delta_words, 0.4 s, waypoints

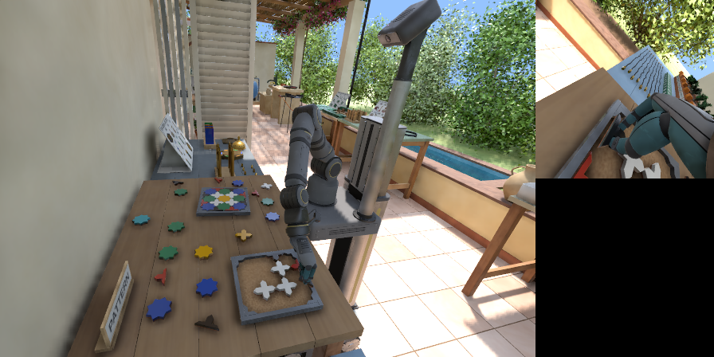R 133 518 477, 0 100 0, 25 0 -97, 6, tips 13 25 105, 13 51 106, 6 37 56. Base. Camera 561, 3 43 90, 100 -7 0

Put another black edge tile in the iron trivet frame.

R left 1 down 9 near 1 tipaway 0 close 6t500507498i501493498m500500500 B500500500
